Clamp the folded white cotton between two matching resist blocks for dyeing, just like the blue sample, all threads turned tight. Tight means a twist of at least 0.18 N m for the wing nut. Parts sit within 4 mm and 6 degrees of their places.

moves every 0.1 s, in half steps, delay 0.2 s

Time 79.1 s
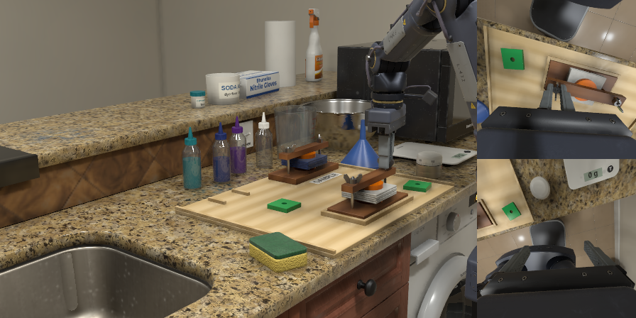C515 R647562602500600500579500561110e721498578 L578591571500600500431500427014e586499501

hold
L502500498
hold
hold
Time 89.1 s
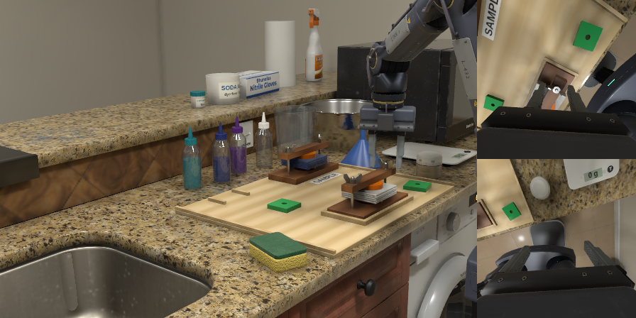C515 R647562602500600500579500561110e721498578 L578591571500600500599500485044e590497502

L502500498500388500500
L502498498500390500494e515494503
L502498498502388500500
L502498500502394500500
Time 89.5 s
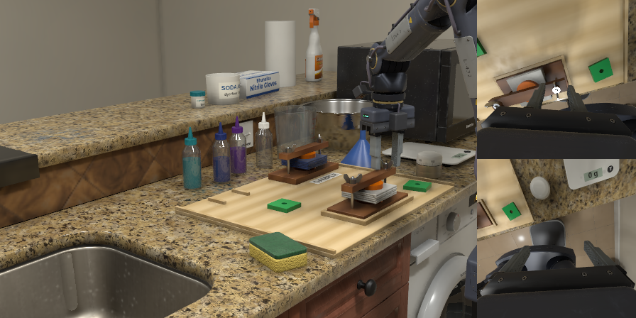C515 R647562602500600500579500561110e721498578 L578592571500600500580500560044e592496503

L502498498500430500500
hold
L500498498500496500500
hold
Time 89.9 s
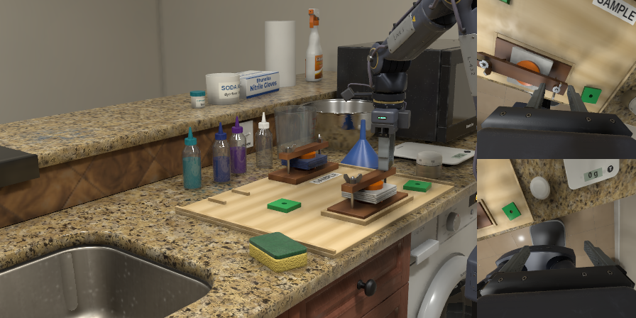C515 R647562602500600500579500561110e721498578 L578591571500600500541500591044e594496503

L502500498500500500462
hold
hold
hold
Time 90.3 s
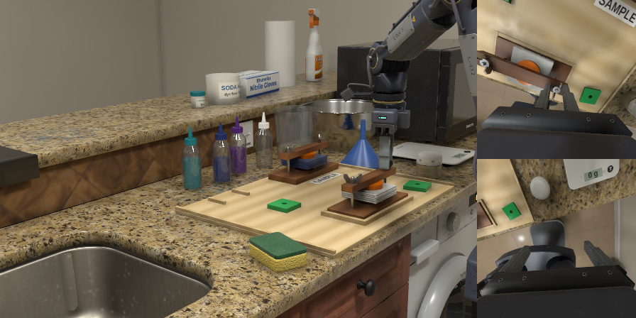C515 R647562602500600500579500561110e721498578 L578592571500600500541500591013e594496503

hold
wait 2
L502498498500544500500
L502498498500590500500
L500498498500610502500
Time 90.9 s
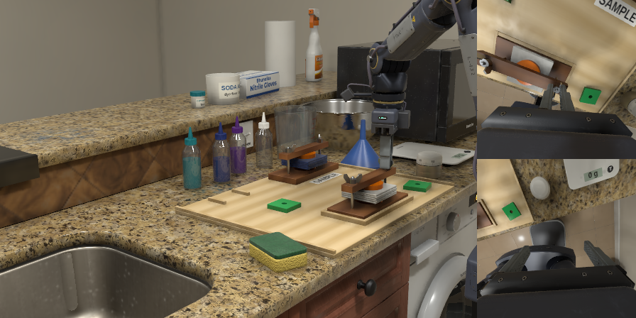C515 R647562602500600500579500561110e721498578 L578592571500600500551500586013e594496503

L500498498500610502500
L500498498500614502500
L500498498500614500500
L500498498500612502500
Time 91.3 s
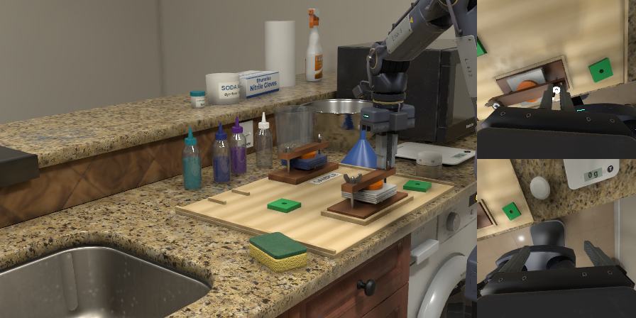C515 R647562602500600500579500561110e721498578 L578592571500600500594500534013e592496503

L500498498500614502500
L500500498500614502500
L500500498500612500500
L500498498500612502500
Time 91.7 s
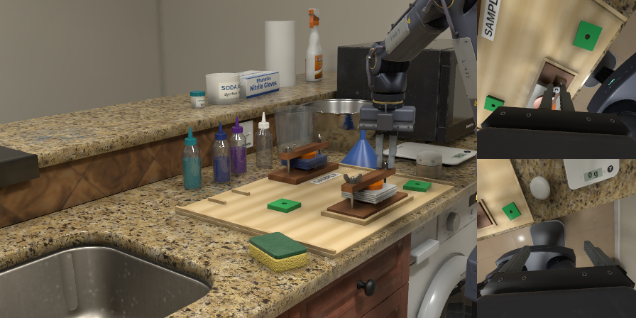C515 R647562602500600500579500561110e721498578 L578592571500600500585500447013e590497502

L500498498500614502500
L500500498500614502500
L502500500500612502500
L502500500500614502500
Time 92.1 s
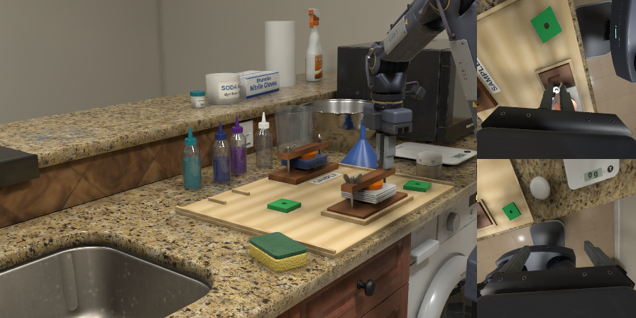C515 R647562602500600500579500561110e721498578 L578592571500600500522500403013e588498502

L502500500500614500500
L502500500500612500500
L502500500500612500500
L502500500500614500500
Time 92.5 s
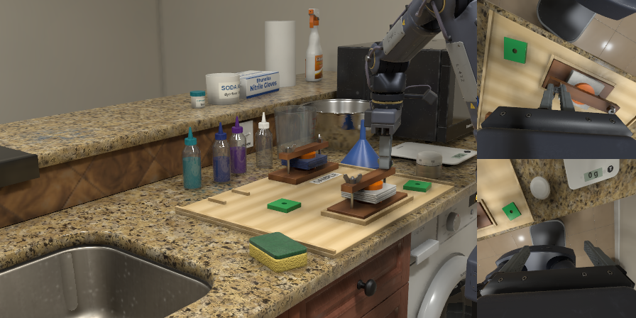C515 R647562602500600500579500561110e721498578 L578592571500600500445500416013e586499501

L502500500500606502531
L502500500500568502500
L502500500500530500500
hold
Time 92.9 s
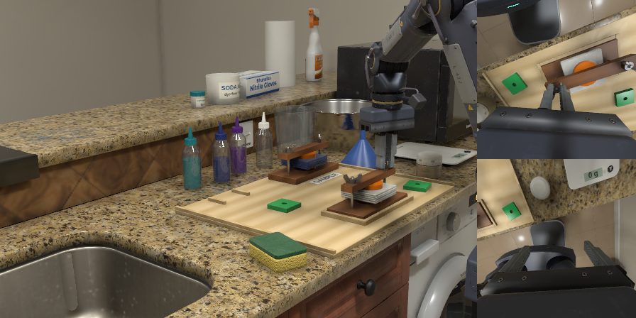C515 R647562602500600500579500561110e721498578 L578592571500600500404500470013e584499501

hold
L502498498
hold
hold
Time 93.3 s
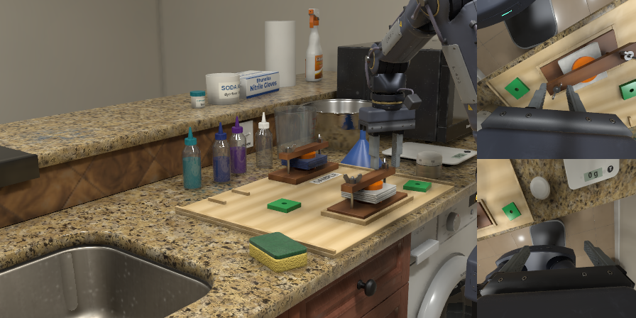C515 R647562602500600500579500561110e721498578 L578592571500600500404500473044e584499501

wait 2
L502498498502454500500
L502498498502408500500e515494503
L502498498500386500500
L502500500500386500500
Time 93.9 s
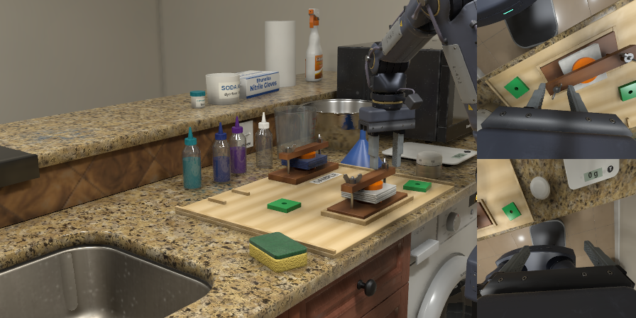C515 R647562602500600500579500561110e721498578 L578592571500600500411500453044e586499501

L500500500500386500500
L502500498500388500500
L502498498500384500500
L502498498500386500500
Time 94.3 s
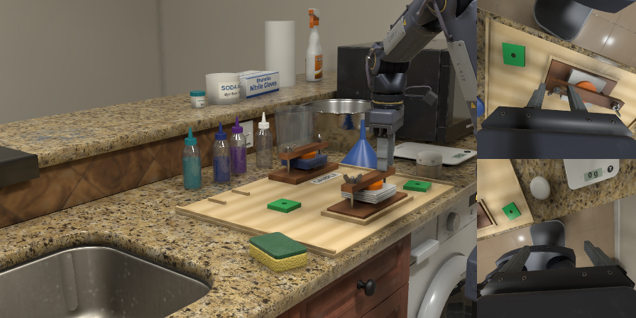C515 R647562602500600500579500561110e721498578 L578592571500600500473500404044e588498502

L502498498500388498500
L502498498500386498500
L502498498500384500500
L502500498500384500500
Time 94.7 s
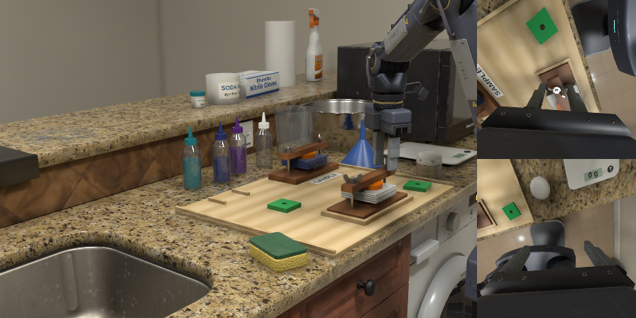C515 R647562602500600500579500561110e721498578 L578592571500600500550500413044e589497502

L502500498500384500500
L502498498500384500500
L502498498500386500500
L502498498502386500500
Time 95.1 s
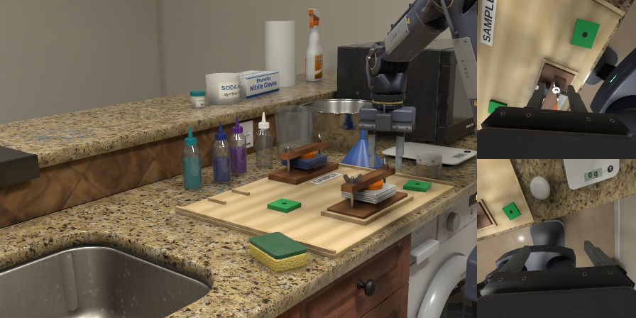C515 R647562602500600500579500561110e721498578 L578592571500600500597500478044e591497503

L502500498502386500500
L500498498500386500500
L500498498500386498500
L502498500500386498500
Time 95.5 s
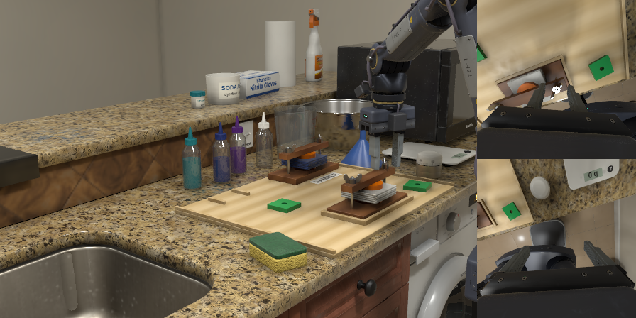C515 R647562602500600500579500561110e721498578 L578592571500600500588500547044e592496503

L502500498500386500500
L502500498500386500500e517496505
L502498498502384500500
L502498498500388500500
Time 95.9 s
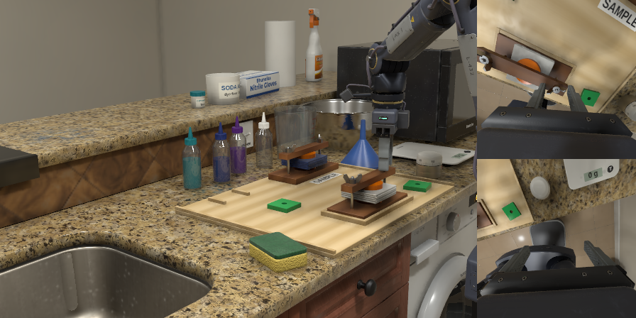C515 R647562602500600500579500561110e721498578 L578592571500600500527500596044e594496504

L502498498500386500500
L502500498500384500500
L502500498502384500500
L502498498500386498494
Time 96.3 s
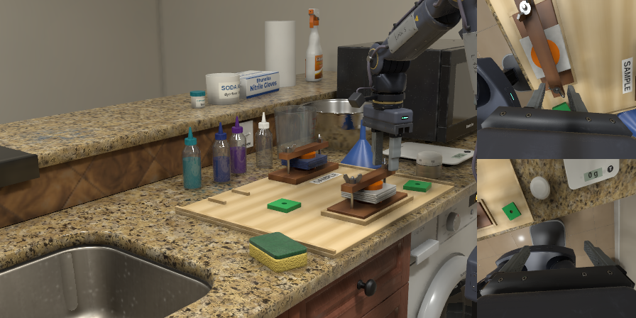C515 R647562602500600500579500561110e721498578 L578592571500600500440500580044e597495505

L502498500500384498500
L500498500500394500500
L502500498500430500500
hold
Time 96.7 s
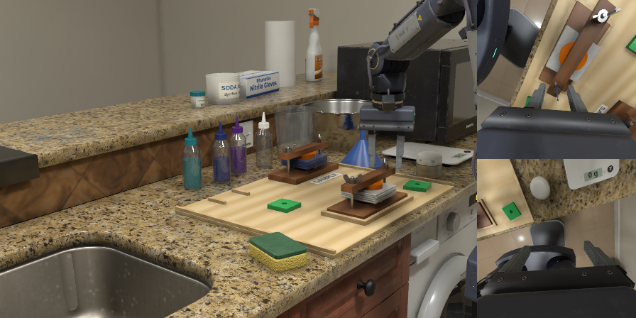C515 R647562602500600500579500561110e721498578 L578592571500600500402501521044e599495506

hold
L500498498500500502462
hold
hold
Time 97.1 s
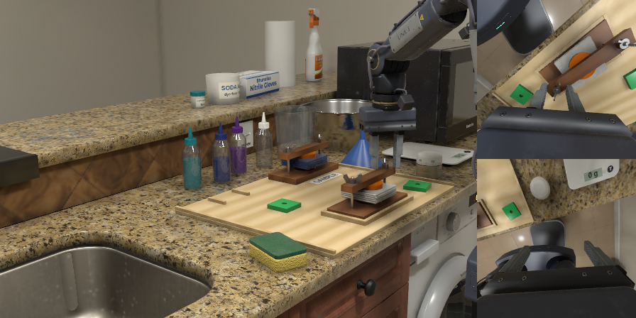C515 R647562602500600500579500561110e721498578 L578592571500600500400500491031e601494506

hold
hold
hold
L502498498500546500500
L502500498500590500500
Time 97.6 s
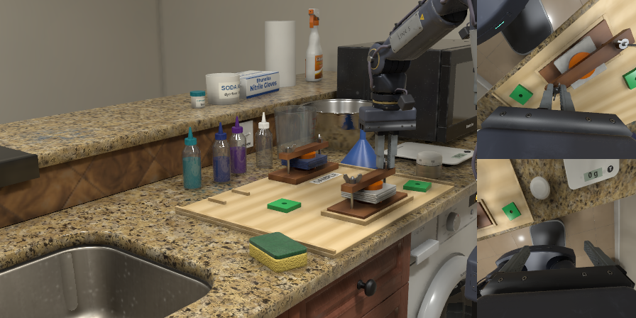C515 R647562602500600500579500561110e721498578 L578592571500600500400500490013e601494506

L502500498500612500500
L502500498500614500500
L502500498500612500500
L502500498500614500500
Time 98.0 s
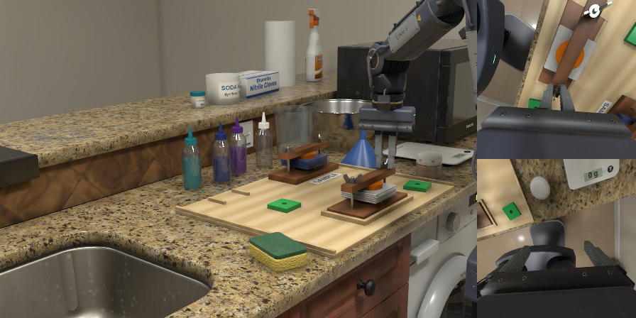C515 R647562602500600500579500561110e721498578 L578592571500600500417500556013e598495505

L502500498500614500500
L503500497500612500500
L503500497500616502500
L502500498500614502500
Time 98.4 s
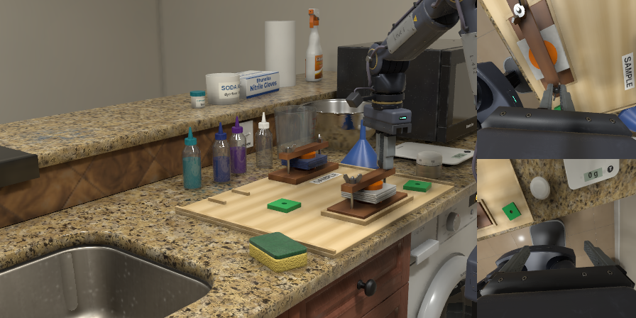C515 R647562602500600500579500561110e721498578 L578592571500600500483500599013e595496504

L502500498500614500500
L502500498500616500500
L502500498500614500500
L502500498500612500500
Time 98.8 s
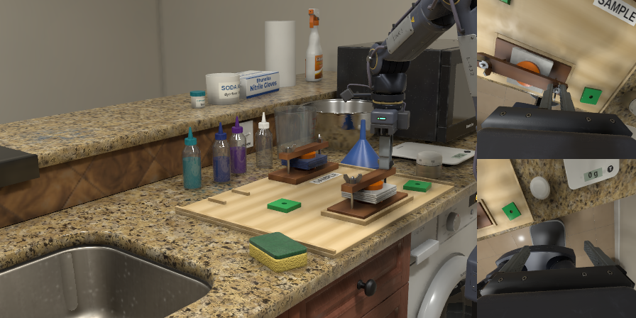C515 R647562602500600500579500561110e721498578 L578592571500600500552500585013e593496503

L502500498500612500500
L502500498500614502500
L502500498500612502500
L502500498500614502500
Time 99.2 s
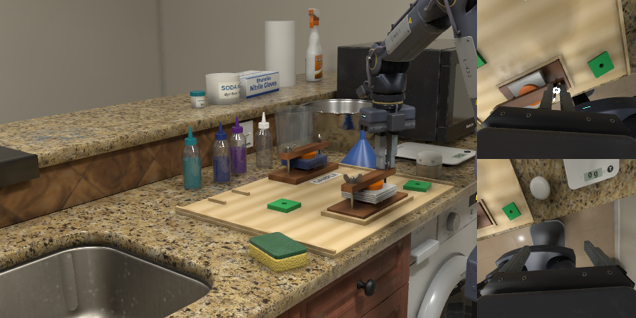C515 R647562602500600500579500561110e721498578 L578592571500600500599500512013e591497502

L500500498500614500500
L499500496500614502500
L499500496500616502500
L500500498500616502500
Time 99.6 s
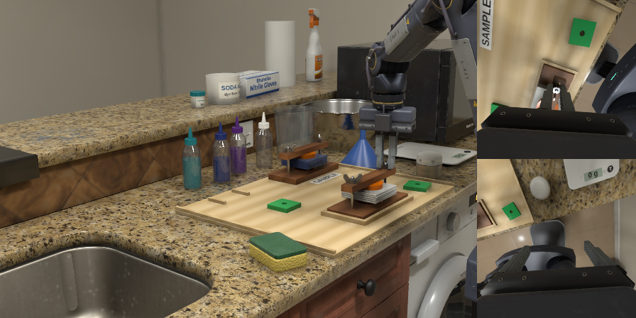C515 R647562602500600500579500561110e721498578 L578592571501600500584500446013e589497502

L500500498500612502500
L500500498500614502500e498500500
L500500498500616502500
L500500498500614502500
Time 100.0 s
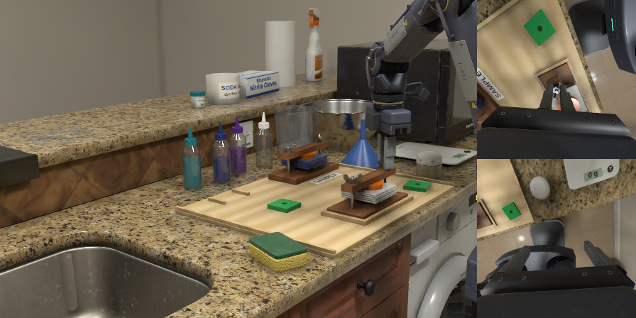C515 R647562602500600500579500561110e721498578 L578592571501600500508500400013e588498501

L500500498500612502500
L500500498500614502500
L500500498500614502500
L500500498500606502531
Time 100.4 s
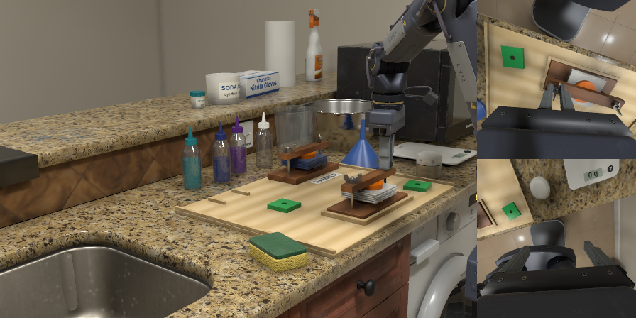C515 R647562602500600500579500561110e721498578 L578592571500600500442500419013e587498501

L500500498500568500500
L500500498500528500500
hold
L502498500
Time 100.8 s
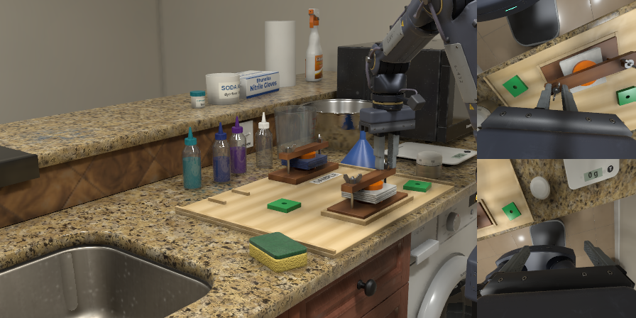C515 R647562602500600500579500561110e721498578 L578592571500600500406500466034e585499501

hold
hold
hold
L502498498500456500500
L502498498500410500500
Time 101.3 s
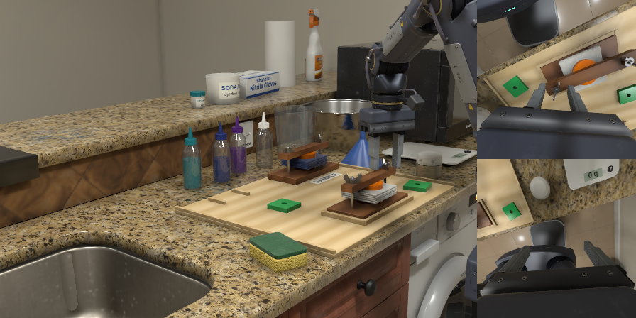C515 R647562602500600500579500561110e721498578 L578592571500600500406500466044e585499501

L502498498500386500500
L502500498500384500500
L502500498500384500500
L502498500500388500500
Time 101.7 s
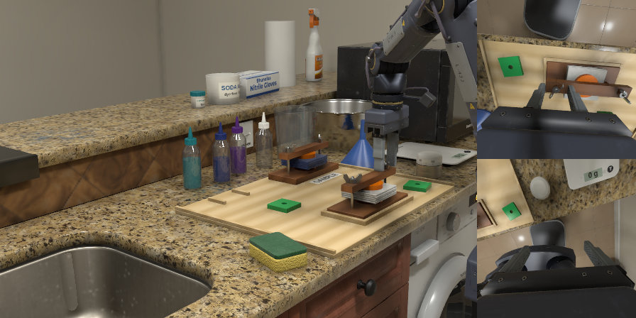C515 R647562602500600500579500561110e721498578 L578592571500600500450500413044e586498501

L502498500500386500500
L502498498500386500500
L502498498500386500500
L502498498500388500500
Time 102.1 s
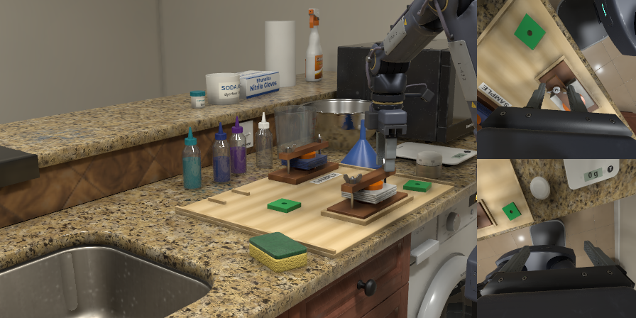C515 R647562602500600500579500561110e721498578 L578592571500600500529500404044e588498502

L502500498502388500500
L502500498502384500500
L502498498500386498500
L502498500500386498500
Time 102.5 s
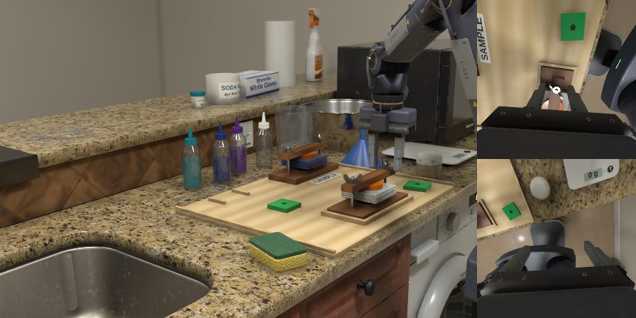C515 R647562602500600500579500561110e721498578 L578592571500600500589500454044e590497502

L502498500500386500500e516496507
L502500498500388500500
L502498498500388500500
L502498498500386498500
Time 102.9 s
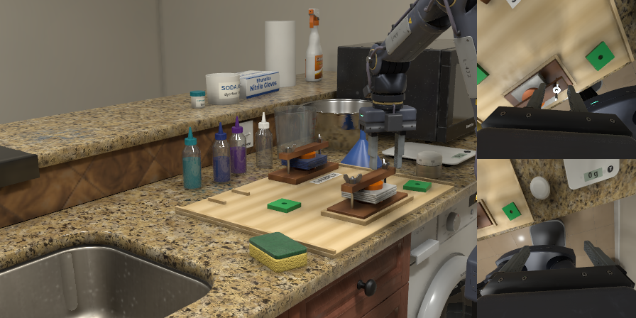C515 R647562602500600500579500561110e721498578 L578592571500600500595500532044e592496503

L502498500500386500500
L502500498500386500500
L502500498500386500500
L502498498502386500500
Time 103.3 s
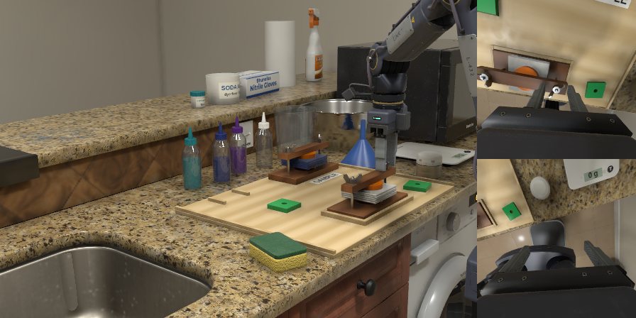C515 R647562602500600500579500561110e721498578 L578592571500600500542500591044e594496504

L502498500502386500500
L502498498500386500500
L502500498500384498500
L502498498500384498494
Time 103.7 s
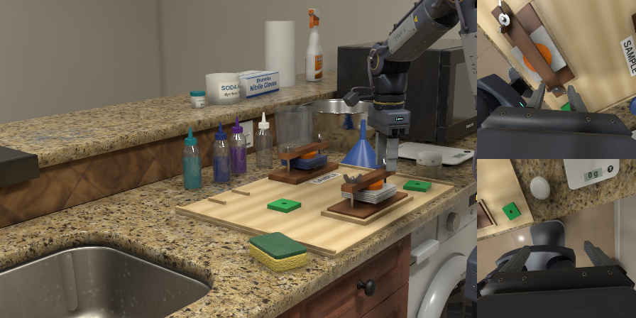C515 R647562602500600500579500561110e721498578 L578592571500600500473500596044e595496504

L502498498500386500500
L502498498500394500500
L502500498500430500500
hold
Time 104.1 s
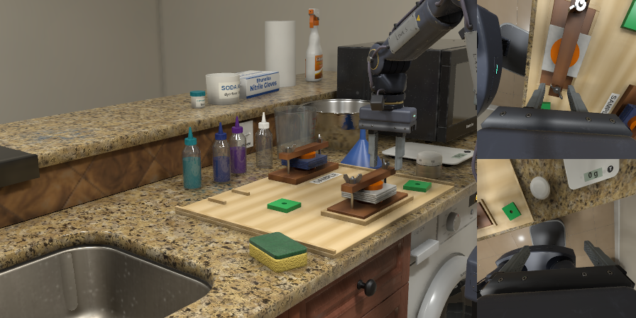C515 R647562602500600500579500561110e721498578 L578592571500600500412500547044e598495505

hold
L500498498500500500462
hold
hold
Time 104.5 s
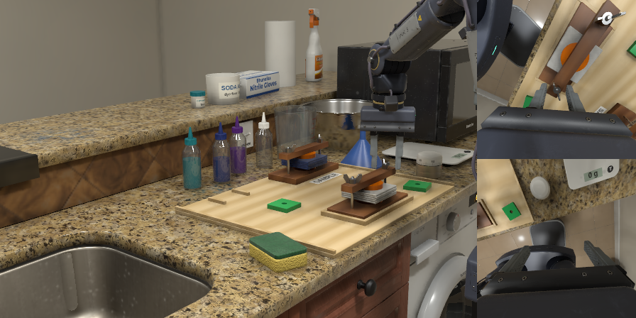C515 R647562602500600500579500561110e721498578 L578592571500600500404500527024e599495506

hold
hold
hold
L502500498502546502500
L502500498502594502500
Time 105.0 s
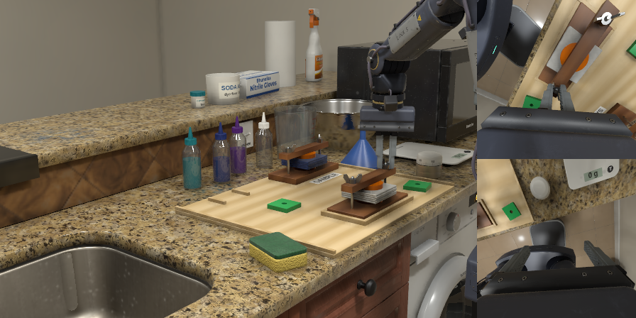C515 R647562602500600500579500561110e721498578 L578592571500600500404500526013e599495506

L503500497500618500500
L503500497500618500500
L503500497500616500500
L503500497500620502500
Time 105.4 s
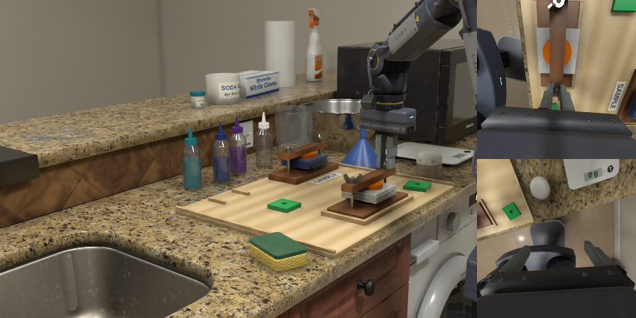C515 R647562602500600500579500561110e721498578 L578592571500600500437500577013e597495504

L503500497500616502500
L503500497500618500500
L502500498498616500500
L502500498500616500500
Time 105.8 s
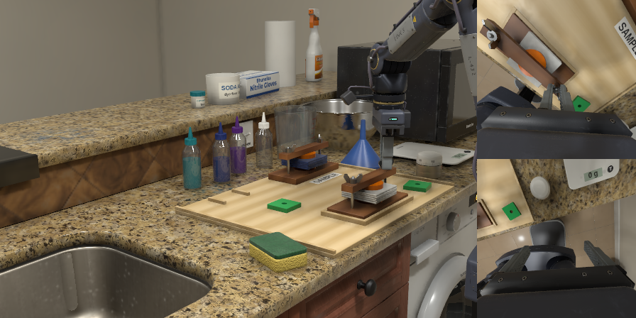C515 R647562602500600500579500561110e721498578 L578592571500600500515500599013e594496503

L502500498500618500500
L502500498500618500500
L502500498500618502500
L501500496500618502500
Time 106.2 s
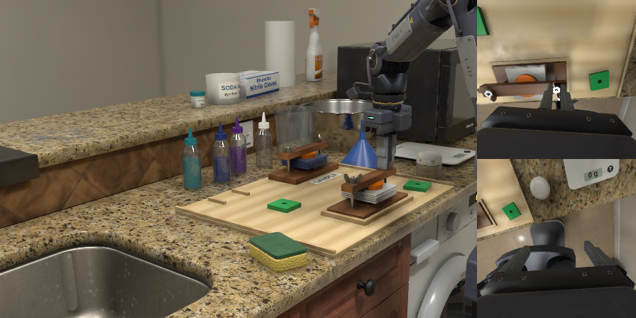C515 R647562602500600500579500561110e721498578 L578592571500600500589500546013e592497503

L501500496500620502500
L501500496500618500500
L502500498500616500500
L502500498500618500500
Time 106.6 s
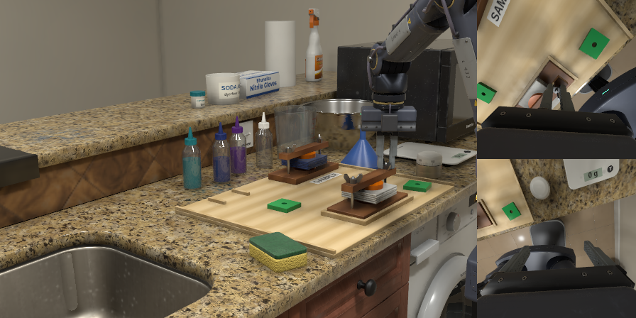C515 R647562602500600500579500561110e721498578 L578592571500600500597500476013e590497502

L502500498500618502500e498500502
L502500498500614502500
L502500498500594502500
L500500498500576500500
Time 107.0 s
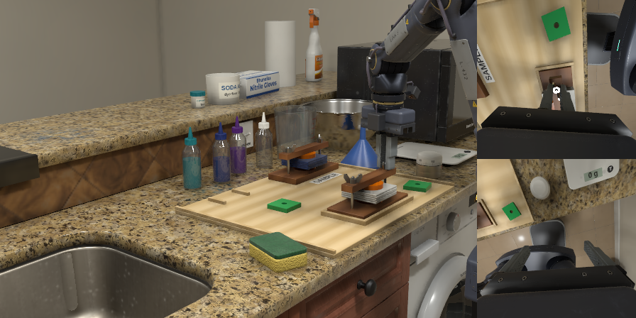C515 R647562602500600500579500561110e721498578 L578592571500600500540500408013e589497502

L502500498500564500500
L502500498500560500500
L502500498500560502500
L502500498500558500500
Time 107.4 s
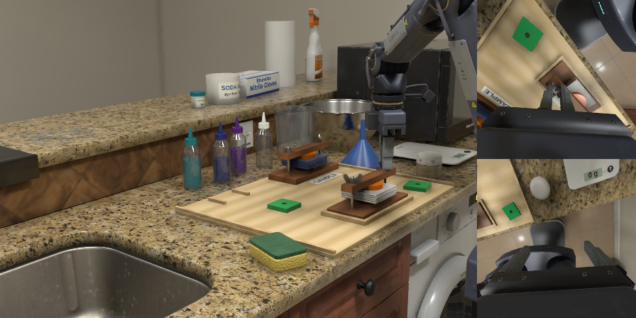C515 R647562602500600500579500561110e721498578 L578592571500600500493500400013e588498501

L502500498500538500500
L502500498500516500500
hold
hold
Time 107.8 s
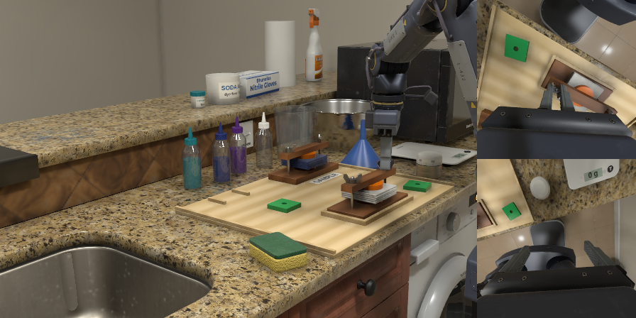C515 R647562602500600500579500561110e721498578 L578592571500600500468500405013e587498501

L502500498500502500519
hold
hold
hold
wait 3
